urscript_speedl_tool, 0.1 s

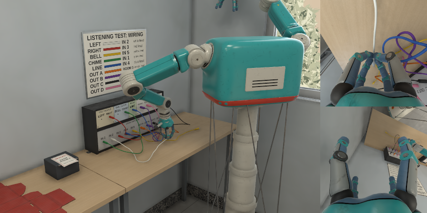R 403 -33 1953, -13 98 12, -91 -7 -40, 126, tips 0 -73 123, 72 0 123, 0 72 123, -72 0 123. L 38 665 1617, 11 98 15, -98 13 -14, 6, tips 0 8 121, 8 0 122, 0 -11 124, -12 0 124. Base. Camera 1485, 0 29 96, 100 1 0

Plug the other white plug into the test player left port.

speedl(in_tool([0.000, 0.000, 0.000, 0.00, 0.00, 0.00]), a=5) # right
rq_move(0) # right
set_thumb([0.000, 0.000, 0.000]) # right
set_index([0.000, 0.000, 0.000]) # right
set_middle([0.000, 0.000, 0.000]) # right
set_ring([0.000, 0.000, 0.000]) # right
speedl(in_tool([0.071, -0.031, -0.032, -0.02, -0.02, -0.22]), a=5) # left
rq_move(255) # left
set_thumb([0.000, 0.000, 0.000]) # left
set_index([-0.010, 0.000, -0.010]) # left
set_middle([0.000, 0.010, -0.015]) # left
set_ring([0.010, 0.000, -0.015]) # left
set_base([0.000, 0.000, 0.00])
